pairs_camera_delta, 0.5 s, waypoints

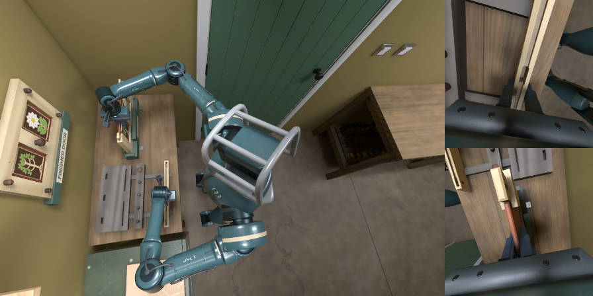R -488 -108 979, -11 47 87, -98 9 -17, 7. L -289 263 1038, -13 34 93, 99 -4 15, 22. Base. Camera 1132, 13 -34 -93

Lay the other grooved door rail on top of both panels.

R: position x=-1 y=+3 z=+10 rotation rx=-0.1 ry=+0.1 rz=+0.3 grip=-7 | L: position x=+0 y=+1 z=+1 rotation rx=+0.0 ry=+0.1 rz=-0.1 grip=-13
